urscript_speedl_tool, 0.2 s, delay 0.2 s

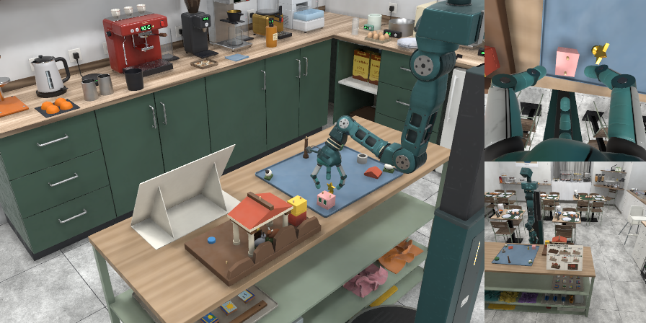R 296 997 1586, 2 100 0, 93 -2 36, 70, tips 0 -43 152, 38 22 153, -38 22 152. Base. Camera 1111, -2 49 87, 100 4 0

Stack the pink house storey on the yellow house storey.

speedl(in_tool([0.006, 0.002, 0.012, -0.01, 0.00, 0.04]), a=5)
rq_move(133)
set_thumb([0.000, 0.000, 0.000])
set_index([0.000, 0.000, 0.000])
set_middle([0.000, 0.000, 0.000])
set_base([0.000, 0.000, 0.00])
